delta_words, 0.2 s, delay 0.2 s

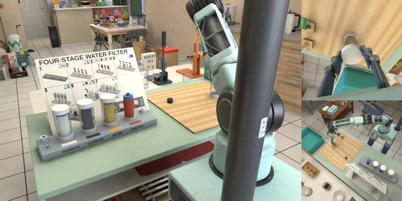R 313 363 1143, 6 99 13, -90 0 43, 55. Base. Camera 483, -1 39 92, 100 2 0

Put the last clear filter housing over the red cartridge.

R left 3 up 4 near 2 ccw 1 close 9
